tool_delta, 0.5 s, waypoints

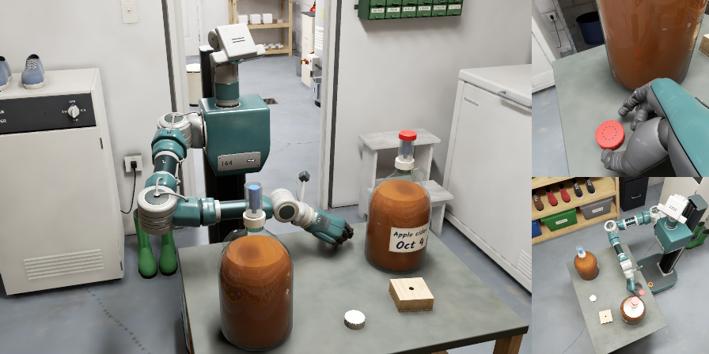R 196 763 1241, 31 73 60, 89 0 -46, 32, tips 15 15 124, 15 80 125, 6 44 74, -10 40 66, -21 39 59. Base. Camera 792, -1 43 90, 100 1 0

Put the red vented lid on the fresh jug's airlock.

R497500518500500501489t500506500i500489500m500500500r500500500l500500500 B500500500
